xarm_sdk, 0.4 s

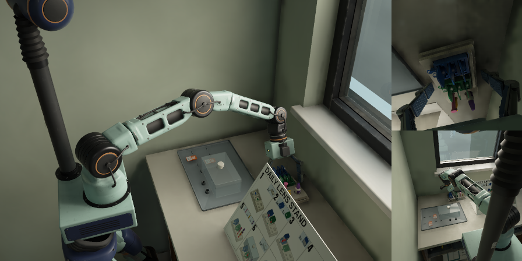R 690 42 19, 1 -43 -91, 100 3 0, 128. Base. Camera 63 -978 1110, 22 79 -58, 96 -29 -4
arm.set_servo_cartesian([689.8, 41.6, 19.2, -179.8, 25.2, 91.9])
arm.set_gripper_position(791)
base.move(0.0, 0.0, 0.0)

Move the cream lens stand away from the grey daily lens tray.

arm.set_servo_cartesian([689.4, 41.5, 19.0, -179.6, 24.7, 92.0])
arm.set_gripper_position(600)
base.move(-0.1, 0.0, 0.0)
